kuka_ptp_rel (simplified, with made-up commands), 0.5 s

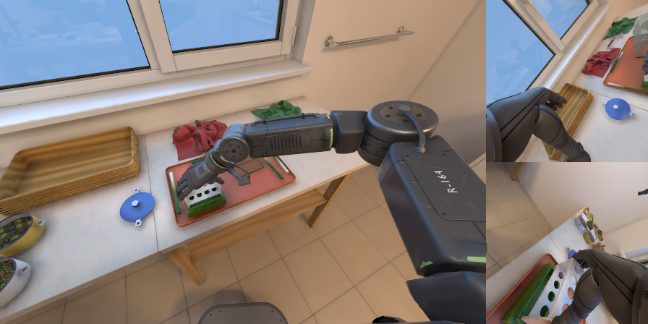R joints 94 19 -103 102 102 -38 -41, 431 103 100, 24 11 -97, -38 93 1, 81, tips 12 -22 96, 18 100 98, 4 98 101, -10 98 98, -24 91 84. L joints 58 120 -32 121 111 -69 14, 337 433 334, 0 0 -100, -100 0 0, 81, tips 13 10 103, 18 -89 104, 3 -90 105, -11 -90 102, -24 -88 86. Torso joints 704. Base. Head -3 47. Camera 132 -1 534, 68 -3 -73, -5 -100 0

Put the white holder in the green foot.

R: PTP_REL {A1 -2.10, A2 -1.81, A3 2.11, A4 -5.40, A5 6.22, A6 -5.33, A7 -4.29}
